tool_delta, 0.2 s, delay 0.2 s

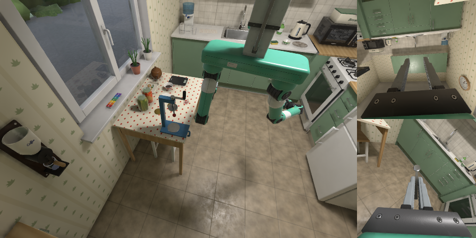R 878 956 1085, -14 38 91, 81 -48 33, 8. L 324 854 1200, 35 10 93, -94 0 35, 38. Base. Camera 1174, 0 75 67, 100 0 0

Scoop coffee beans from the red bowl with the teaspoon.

R405512379457479545493 L500500500500500500500 B500500500
